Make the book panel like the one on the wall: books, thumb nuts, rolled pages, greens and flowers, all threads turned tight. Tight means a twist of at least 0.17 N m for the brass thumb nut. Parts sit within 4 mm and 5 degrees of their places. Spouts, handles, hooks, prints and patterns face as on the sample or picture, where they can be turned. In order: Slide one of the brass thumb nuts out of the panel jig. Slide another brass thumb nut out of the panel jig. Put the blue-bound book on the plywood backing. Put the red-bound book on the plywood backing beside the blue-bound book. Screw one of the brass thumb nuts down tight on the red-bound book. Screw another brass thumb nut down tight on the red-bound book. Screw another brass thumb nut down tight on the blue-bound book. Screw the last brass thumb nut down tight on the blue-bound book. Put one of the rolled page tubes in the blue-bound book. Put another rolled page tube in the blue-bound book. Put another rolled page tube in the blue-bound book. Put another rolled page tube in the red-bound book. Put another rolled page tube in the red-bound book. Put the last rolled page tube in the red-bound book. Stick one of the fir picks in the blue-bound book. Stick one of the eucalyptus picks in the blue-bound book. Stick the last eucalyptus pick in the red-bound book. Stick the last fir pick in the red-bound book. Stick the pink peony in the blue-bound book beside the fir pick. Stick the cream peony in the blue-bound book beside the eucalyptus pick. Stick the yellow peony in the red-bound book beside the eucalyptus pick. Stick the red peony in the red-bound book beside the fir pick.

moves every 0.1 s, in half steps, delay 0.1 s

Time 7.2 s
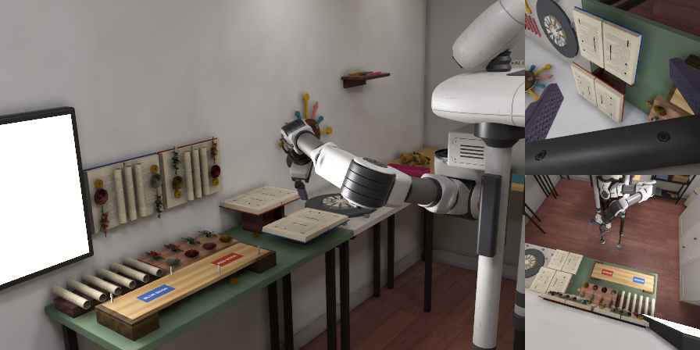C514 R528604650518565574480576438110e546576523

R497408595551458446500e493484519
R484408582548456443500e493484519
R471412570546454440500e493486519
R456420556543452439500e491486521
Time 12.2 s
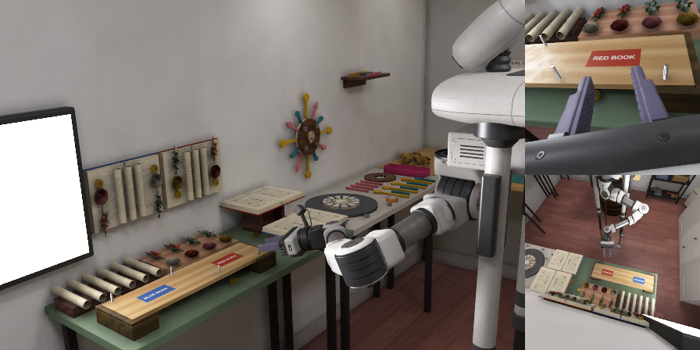C514 R490655636414523546546495588038e545623521

R504604462512520526500
R502578432510516521500e597566451
R501550409505512515500e594528443
R498524409
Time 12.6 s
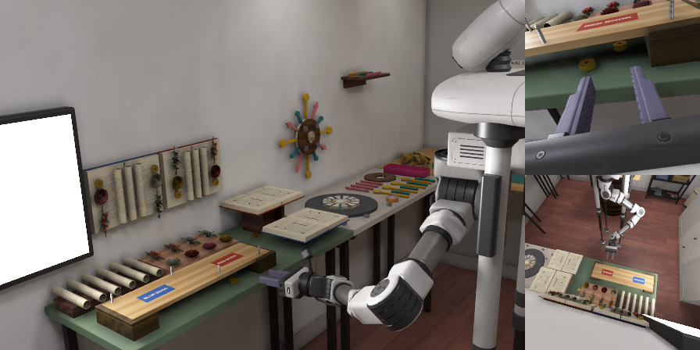C514 R491676628419504558558498582038e562642513

R500512429501502504500
R499502462
R498500486
hold
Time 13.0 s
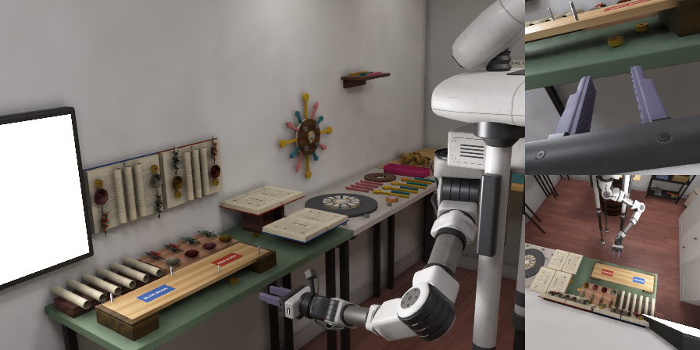C514 R491680614420500560560499580038e574642505

hold
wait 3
R498498501
hold
hold
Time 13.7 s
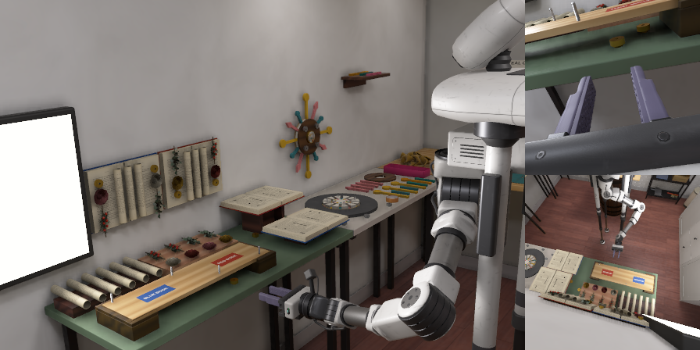C514 R490680614420500560560499580038e573641505

hold
R485490516495500494500
R466480534491498487500
R451472553487496482500
